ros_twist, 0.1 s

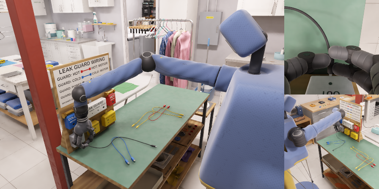R 855 205 72, 5 0 -100, 2 100 0, 0, tips 0 -14 160, 15 4 161, -15 12 161. Base. Camera -22 801 843, 54 -74 -40, -81 -58 -2

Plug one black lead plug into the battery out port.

twist: {linear: {x: 0.032, y: 0.002, z: 0.002}, angular: {x: 0.00, y: 0.00, z: 0.00}}
gripper: {position: 0.000}
thumb: {thumb_x: 0.000, thumb_y: 0.000, thumb_z: 0.000}
index: {index_x: 0.000, index_y: 0.000, index_z: 0.000}
middle: {middle_x: 0.000, middle_y: 0.000, middle_z: 0.000}
cmd_vel: {linear: {x: 0.000, y: 0.000}, angular: {z: 0.00}}
